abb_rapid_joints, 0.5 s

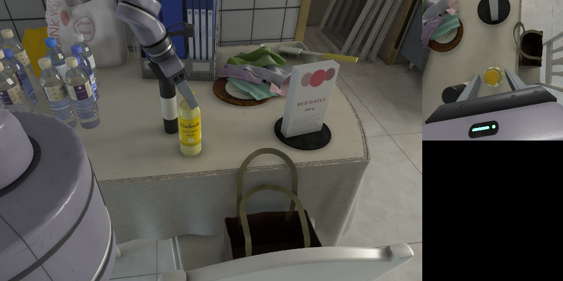R joints -9 41 119 -85 16 -68, 509 14 967, 34 -18 -92, -48 -88 0, 66. Torso joints 255. Camera -29 -483 1450, 59 46 -66, 61 -79 0
MoveAbsJ [-8.9,40.8,119.0,-85.3,15.6,-67.6], vmax, fine, tool0;
g_MoveTo 65.9;
Set_torso [255.2];

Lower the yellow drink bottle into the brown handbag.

MoveAbsJ [-8.8,40.8,119.0,-85.3,15.5,-67.7], vmax, fine, tool0;
g_MoveTo 2.9;
